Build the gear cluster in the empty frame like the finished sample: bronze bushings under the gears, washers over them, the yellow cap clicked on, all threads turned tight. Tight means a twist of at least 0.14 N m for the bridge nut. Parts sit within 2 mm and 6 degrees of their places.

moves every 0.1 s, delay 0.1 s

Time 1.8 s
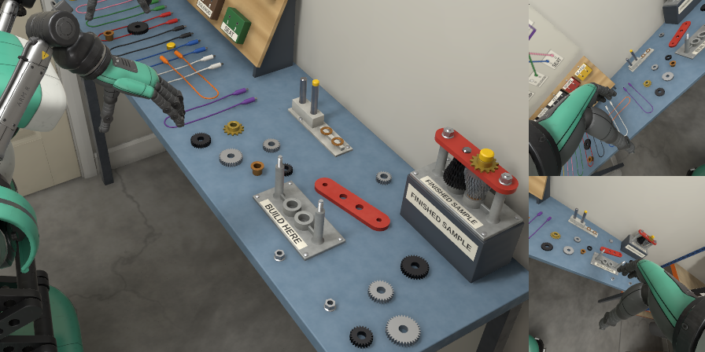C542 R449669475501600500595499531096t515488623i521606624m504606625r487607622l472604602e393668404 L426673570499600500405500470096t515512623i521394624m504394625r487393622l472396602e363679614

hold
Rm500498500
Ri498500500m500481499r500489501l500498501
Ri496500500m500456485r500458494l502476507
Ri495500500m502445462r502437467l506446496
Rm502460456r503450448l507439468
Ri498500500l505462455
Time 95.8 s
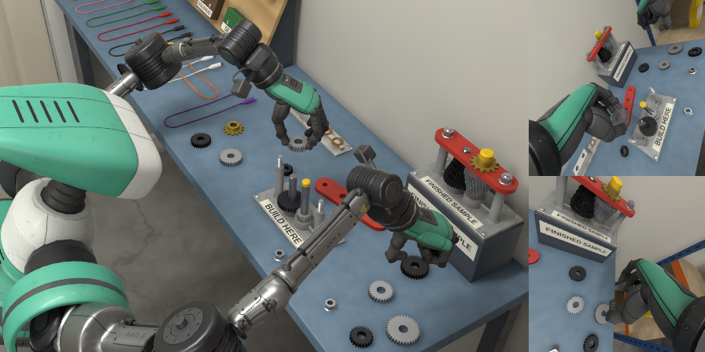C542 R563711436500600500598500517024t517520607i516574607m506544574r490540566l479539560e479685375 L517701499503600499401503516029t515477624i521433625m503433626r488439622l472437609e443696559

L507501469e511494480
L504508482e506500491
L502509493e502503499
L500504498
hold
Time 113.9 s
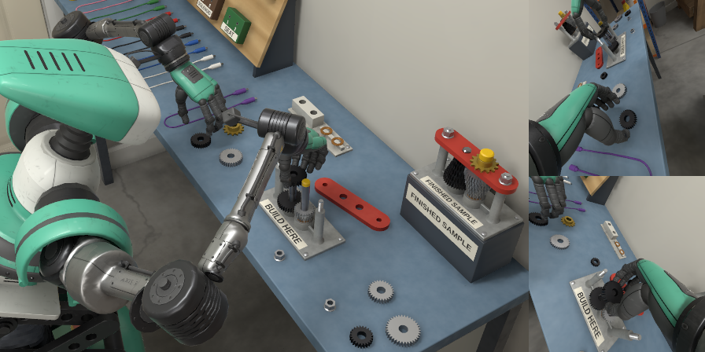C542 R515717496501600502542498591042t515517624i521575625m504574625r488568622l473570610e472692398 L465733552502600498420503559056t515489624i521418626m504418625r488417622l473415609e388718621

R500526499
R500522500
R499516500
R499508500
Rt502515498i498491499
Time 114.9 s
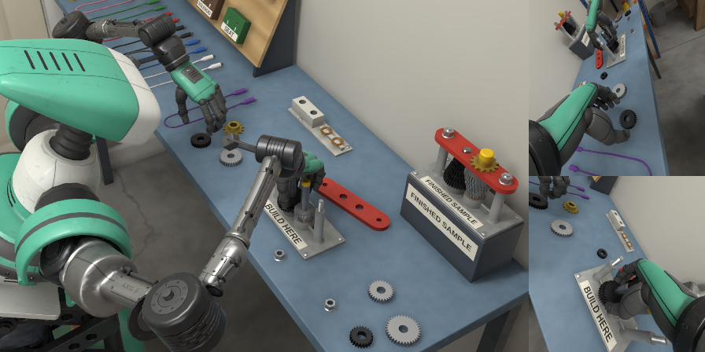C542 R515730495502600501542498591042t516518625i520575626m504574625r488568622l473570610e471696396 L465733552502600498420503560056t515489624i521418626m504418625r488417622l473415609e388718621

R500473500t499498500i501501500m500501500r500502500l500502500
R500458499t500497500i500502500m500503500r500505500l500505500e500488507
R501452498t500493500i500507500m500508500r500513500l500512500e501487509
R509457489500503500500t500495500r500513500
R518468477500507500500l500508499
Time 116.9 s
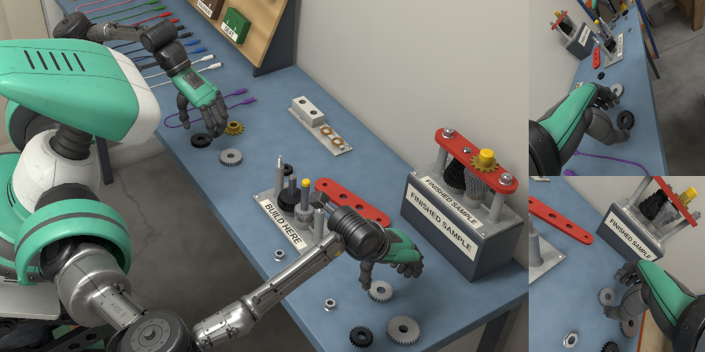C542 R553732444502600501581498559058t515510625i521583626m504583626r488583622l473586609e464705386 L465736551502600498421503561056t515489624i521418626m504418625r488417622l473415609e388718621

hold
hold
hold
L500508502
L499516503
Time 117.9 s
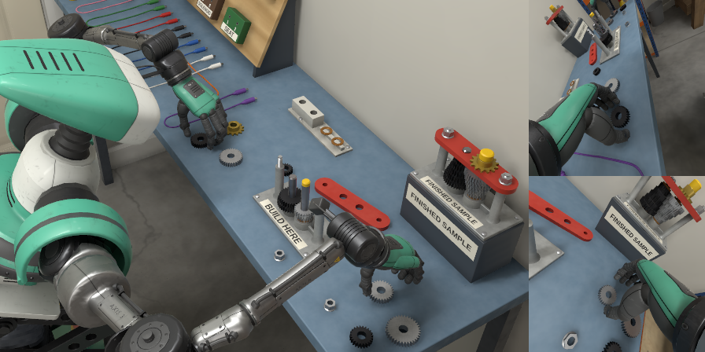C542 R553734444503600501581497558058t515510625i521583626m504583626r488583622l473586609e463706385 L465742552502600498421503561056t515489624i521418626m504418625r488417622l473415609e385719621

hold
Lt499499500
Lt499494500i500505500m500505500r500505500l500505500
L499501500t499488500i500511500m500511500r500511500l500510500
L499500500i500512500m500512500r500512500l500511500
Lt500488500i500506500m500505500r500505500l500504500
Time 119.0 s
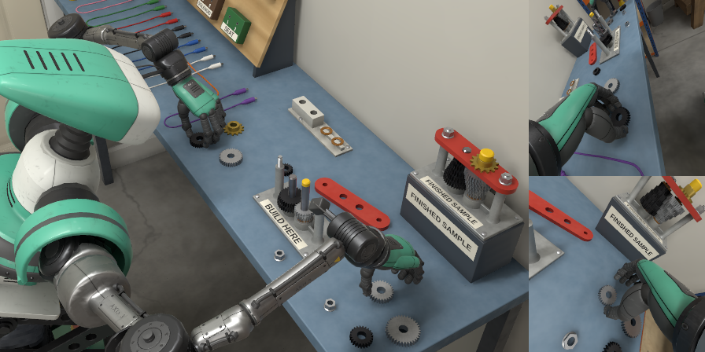C542 R553734444503600501581497558058t515510625i521583626m504583626r488583622l473586609e464706385 L465742552502600498421503561038t515481625i521429626m504429625r488432622l472430610e385719621

Lt501487498i499508499m500505499r500502500l500503500
Li499508499
hold
hold
L503487497500499500500
L507473492500497500500
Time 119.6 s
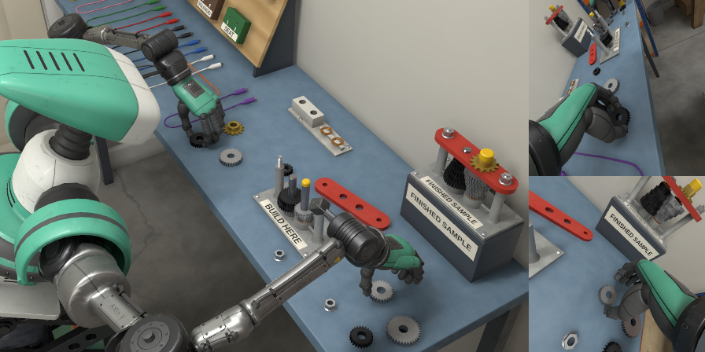C542 R553734444503600501581497558058t515510625i521583626m504583626r488583622l473586609e464706385 L465742552502600498421503561036t515481625i521430626m504430625r488436622l472435610e385719621

L515463482500494499500
L523461473500490499500e560487491
L529463465500488500500e567481485
L532468462500486500500e566476477
L533472460500486500500e561474471
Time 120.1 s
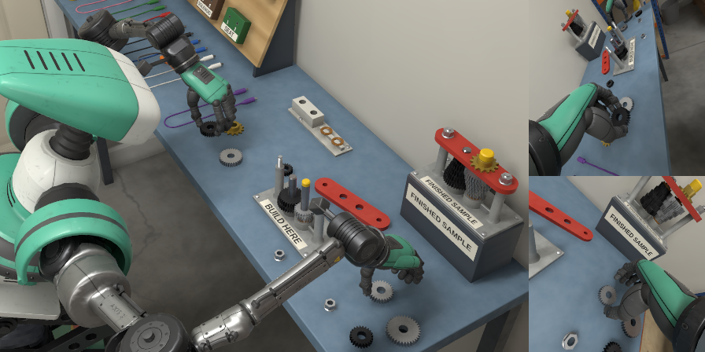C542 R554734444503600501581497558058t515510625i521583626m504583626r488583622l473586609e464706385 L474726542502600499414503550035t515480625i521430626m504430626r488436622l472435610e408715618

L534474459500485500500e555474467
L535476459500485499500e549472461
L535478458500485499500e541471459
L535480458500485499500
L536482458500485500500
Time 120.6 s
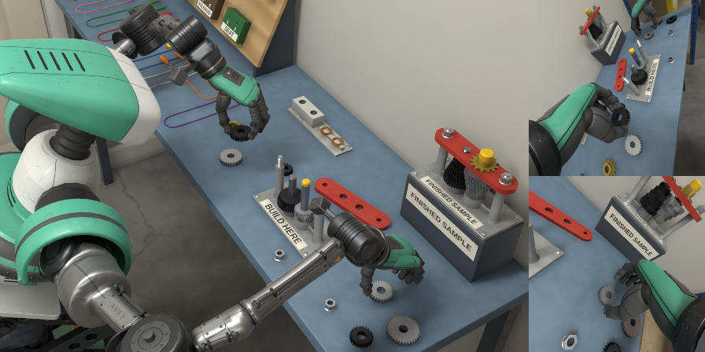C542 R554734444503600501581497558058t515510625i521583626m504583626r488583622l473586609e464706385 L491713522502600500404502527035t515480625i521430626m504430626r488436622l472435610e435701600

L536484457499484500500
L536486458499484499500
L533488462500486499500
L529492467500488499500e512485451
L521498476500491499500e506491466
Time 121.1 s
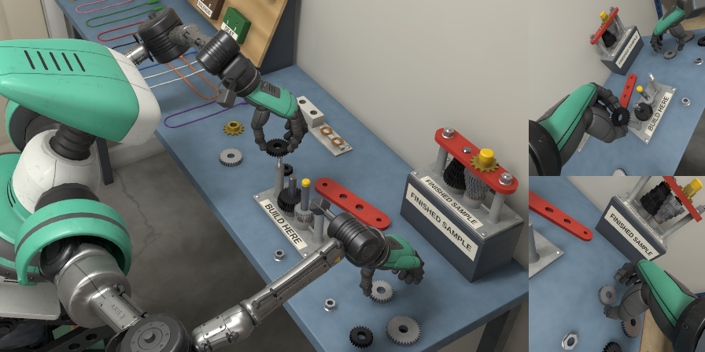C542 R554735444503600501581497558058t515510625i521583626m504583626r488583622l473586609e464706385 L509705501502600500400502500035t515480625i521430626m504430626r488436622l472435610e449689573

L513502486500494499500
L507503495
hold
hold
L499499500
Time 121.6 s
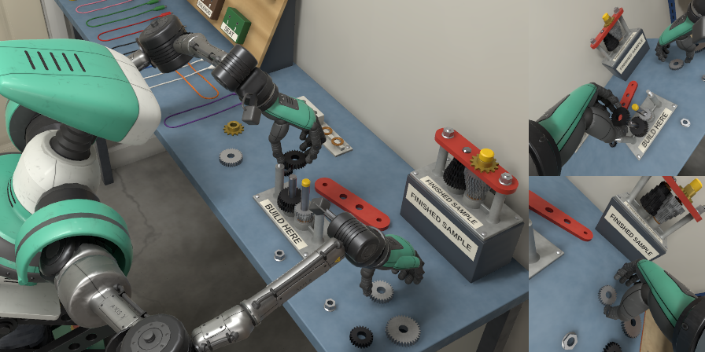C542 R554735444503600501581497558058t515510625i521583626m504583626r488583622l473586609e464706385 L516706494503600501400503491035t515480625i521430626m504430626r488436622l472435610e451687562

hold
hold
hold
L499509502499500500500
L499519504
L499524505
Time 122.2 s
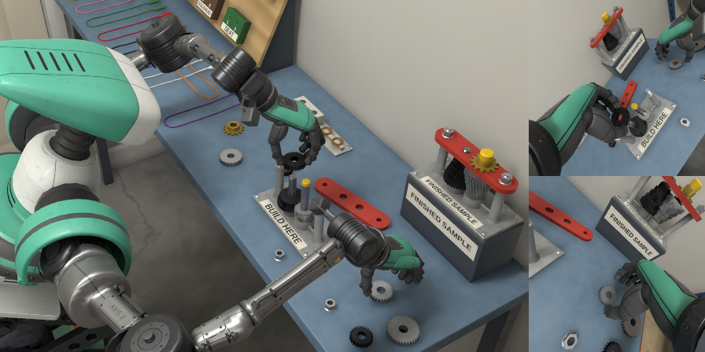C542 R553734444503600501581497558058t515510625i521583626m504583626r488583622l473586609e464706385 L515708494503600500400503491035t515480625i521430626m504430626r488436622l472435610e451688563

L499521504
L499516502
L499512500
hold
L500502500
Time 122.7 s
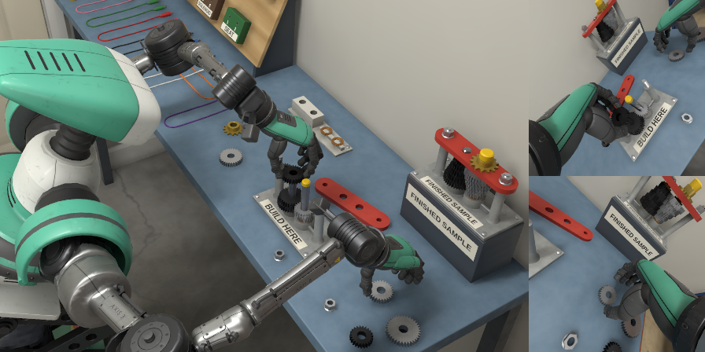C542 R554735444503600501581497558058t515510625i521583626m504583626r488583622l473586609e464706385 L515717495503600500400503491035t515480625i521430626m504430626r488436622l472435610e453693567

hold
hold
hold
L499507500
L499516500e500504505
L499522500
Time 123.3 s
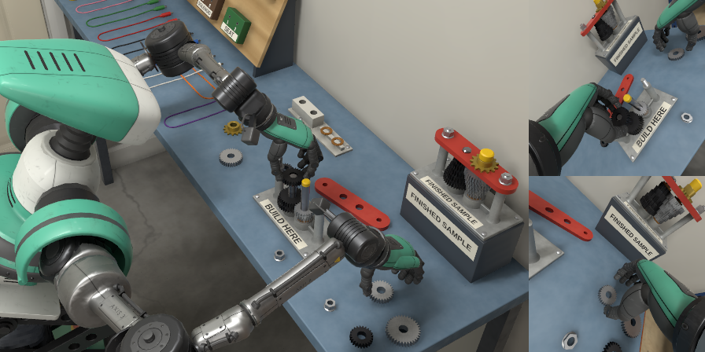C542 R554735444503600501581497558058t515510625i521583626m504583626r488583622l473586609e464706385 L515719495503600500400503491035t515480625i521430626m504430626r488436622l472435610e453693567

L500521500
L500518500
L500512500
L499505500
hold
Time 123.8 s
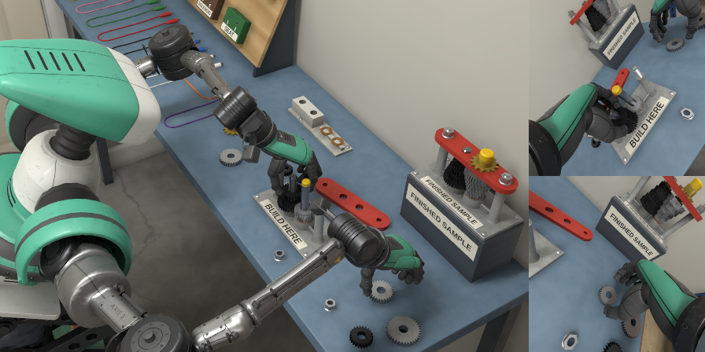C542 R554735444503600501581497558058t515510625i521583626m504583626r488583622l473586609e464706385 L516728495503600500400503491035t515480625i521430626m504430626r488436622l472435610e454697569

hold
hold
R499507500t500503500i500499500m500499500l500499500 L500500500t500494499i500504499m500502499
R498515500500500501500t500507499i500497499m500498499 L500498500t499500500i500501500m500501500
R498518500t500501500i500499500m500499500 L500491500t500501500i500499500m500499500r500499500l500499500
R498514501t500498500 L499481500t500501500i500498500m500498500r500498500l500498500
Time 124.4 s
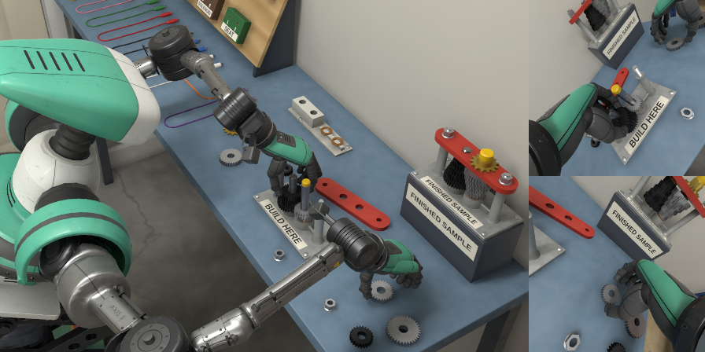C542 R553738444502600501581498558052t515514624i521581625m504582625r488583622l473585610e463707385 L515728495503600500400503491037t514482625i521430626m504429626r488436622l472435610e454697569

R499507500i500501500 L499472500t500502500i500497500m500497500r500497500l500497500
R499502500 L499468500t500504500i500493500m500494500r500491500l500491500
L500471500t500505500i500492500m500492500r500488500l500487500e496487494
L500476500t501503500m500494500r500488500l500488500e496488495
Rt501498500 L500486500l500493499e497493498
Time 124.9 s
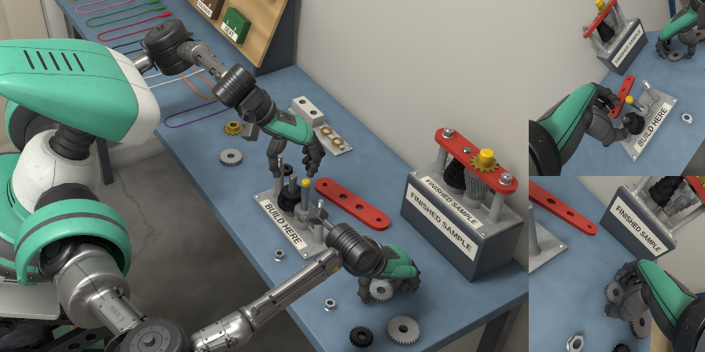C542 R553741444502600501581498558054t514513624i521582625m504582626r488583622l473585609e463707384 L515715495503600500400503491050t514486625i521422626m504422626r488425622l472423610e453692567

Rt501497500
Lt500499500
L500500500
hold
R500501499t501505500i500494500m500494500r500494500l500496500
R500500499t500511500i500489500m500489500r500489500l500490500
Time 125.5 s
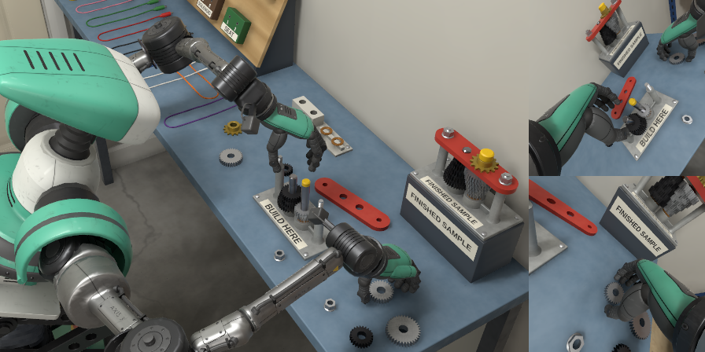C542 R553741444502600501581498558055t515512624i521582625m504582626r488583622l473585609e463707384 L515713495503600500400503491051t515486625i521420626m504420626r488420622l472418609e452690566

Rt500512500i500488500m500488500r500488500l500490500
R500500500t500510500i500495500m500494500r500495500l500491500
Rt500499500i500499500m500499500r500495500l500496500
Rt500503499i500498499m500499499r500495500l500495500
Rt501508499i500496499m500498499
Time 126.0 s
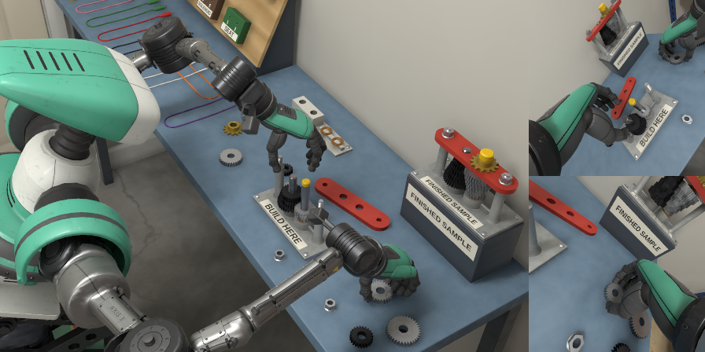C542 R553741444502600501581498558038t515519625i521572626m504572626r488570622l472572610e463707384 L515713495503600500400503491051t515486625i521420626m504420626r488420622l472418609e452690566

Rt501511498i500495499m500497499
hold
Rt501512498i500494499m500495499r499498500l500498500
Rt501511498i500493499
Rr500499500
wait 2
R499487502 L494490507t500505500i500495500m500495500r500495500l500494500
R496474505 L487482516500499500500t500506500i500494500m500494500r500494500l501496501
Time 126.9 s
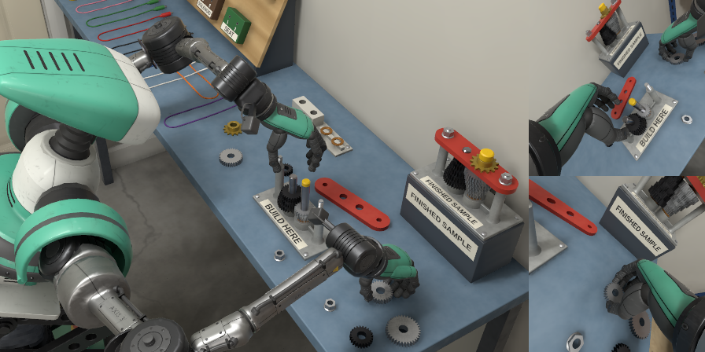C542 R553741444502600501581498558036t515520624i521571625m504571626r488565622l472567610e463707384 L515713495503600500400503491051t515486625i521420626m504420626r488420622l472418609e452690566

R490460513501501499500 L476484530500497500500
R484456520t500507499i499495499m500496499e503489505 L468496540500496500500l500498500e483500540
R479456527500502500500t500509499 L465507546500495500500e479506548
R476460531499502500500t500510499i499494499 L465514546500495500500e477510547
R474464533500502500500t501512498 L466520543501496501500e477514543
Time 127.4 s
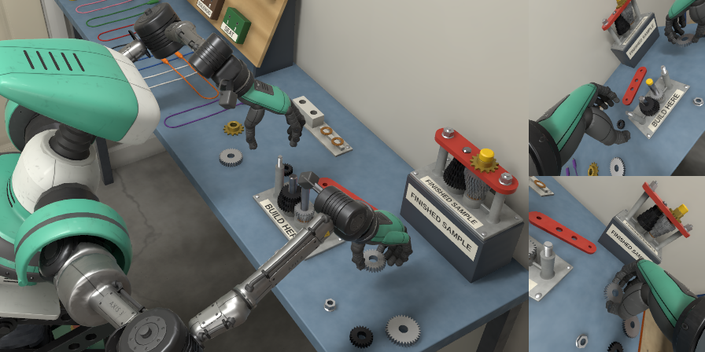C542 R549725450503600502582497557036t515520624i521571625m504571626r488565622l472567610e464702386 L505708508503600500401503487062t515491625i521414626m504414626r488414622l473413609e445690581

R473466534500502500500 L467525541501496501500e473516543
R472468535500503500500m500495499 L468531539500496501500
R471471537500503500500t500511498i500493499 L472537536500496501500
R471472538500502500500 L478537528
R470475537500502500500 L484537520501498501500
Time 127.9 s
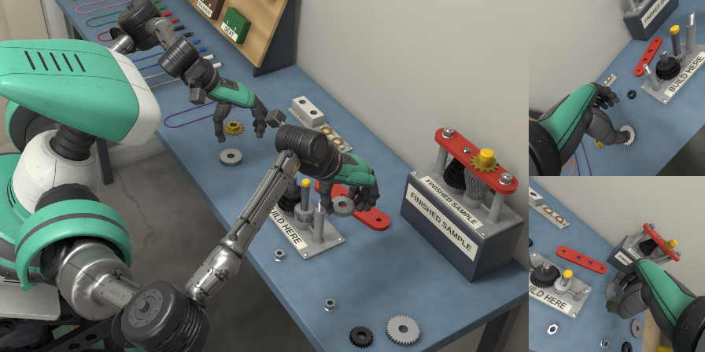C542 R535708467503600501584497553036t515520624i521571625m504571626r488565622l472567610e466693392 L489721529503600500402503479062t515492625i521414626m504414626r488414622l472412609e432699602

R472480534500502500500 L491529511
R476487529500502500500 L496521504
R484495521501502500500 L499510500
R490500513 L500504500
R495501506
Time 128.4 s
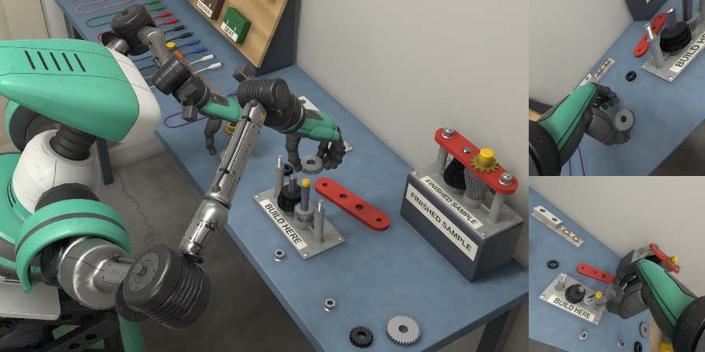C542 R521699484503600501586497550036t515520624i521571626m503571626r488565622l472567610e466684399 L483735536503600501403503477062t515492625i521414626m504414626r488414622l472412609e427706608

hold
R499500500 L499499500
hold
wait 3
R500510501
R500520501499500500500
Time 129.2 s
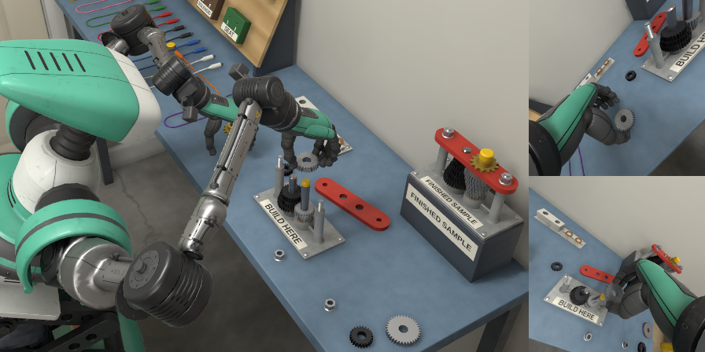C542 R520699486503600502587496550036t515520624i521571626m503571626r488565622l472567610e466683399 L483736536503600501403503477062t515492625i521414626m504414626r488414622l472412609e427706608

R501524501e504510496
R501521500
R500517500
R499512500
R499506500
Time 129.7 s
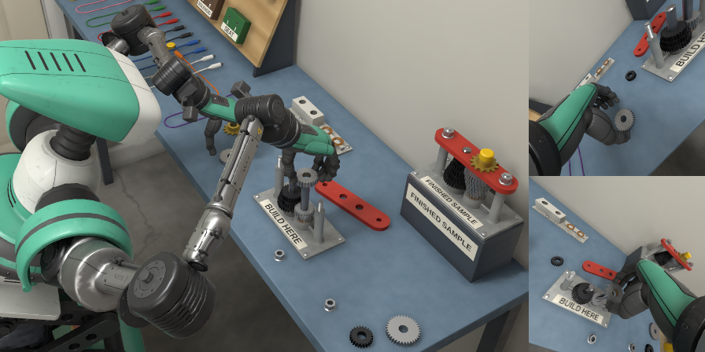C542 R520710487503600501587497550036t515520624i521571626m503571626r488565622l472567610e467687397 L483736536503600501403503477062t515492625i521414626m504414626r488414622l472412609e427706608

hold
hold
hold
R500510500
R500522500
R500531500500500501500
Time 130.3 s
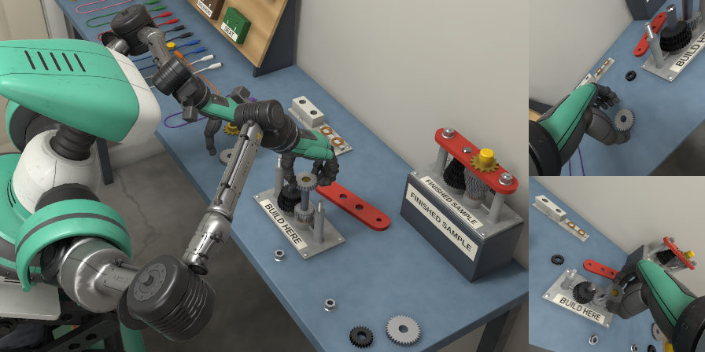C542 R520712487503600501587497550036t515520624i521571626m503571626r488565622l472567610e467688397 L483736536503600501403503477062t515492625i521414626m504414626r488414622l472412609e427706608

R500531500
R499527500
R499520500
R500510500
R500503500
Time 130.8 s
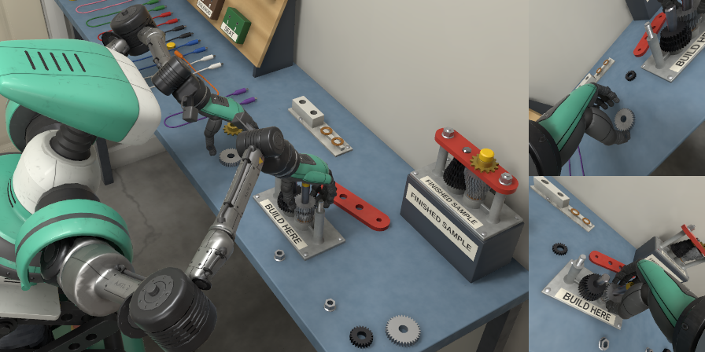C542 R520727487502600501587498550036t515520624i521571626m503571626r488565622l472567610e468692395 L483736536503600501403503477062t515492625i521414626m504414626r488414622l472412609e427706608

hold
hold
Rt500505499i500497499m501497499
Rt500499500i500499500m500499500
Ri500501500m500501500r500501500l500501500
Rt500499500i500502500m500502500r500502500l500502500
